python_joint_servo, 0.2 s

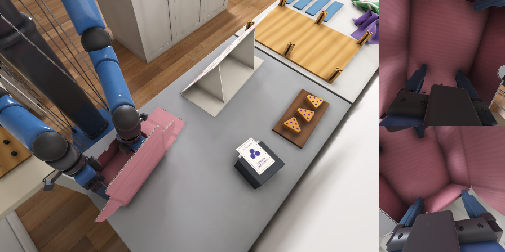R joints -3 -3 106 -3 -76 -79, 512 -203 65, 46 -3 -89, 88 -13 46, 94. L joints -29 20 71 8 -86 -57, 494 -54 17, 1 -17 -99, -100 -6 0, 75. Torso joints 747. Base. Camera 814 -146 748, -27 38 -89, 81 59 0
right.servo_j([-0.050, -0.055, 1.847, -0.051, -1.321, -1.382])
right.gripper.move(0.094)
left.servo_j([-0.511, 0.351, 1.244, 0.142, -1.507, -1.003])
left.gripper.move(0.075)
torso.move(0.747)
base.move(0.000, 0.000, 0.000)

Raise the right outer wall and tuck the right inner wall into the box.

right.servo_j([-0.037, -0.028, 1.769, -0.066, -1.319, -1.421])
left.servo_j([-0.510, 0.354, 1.198, 0.121, -1.487, -1.019])
left.gripper.move(0.076)
torso.move(0.745)
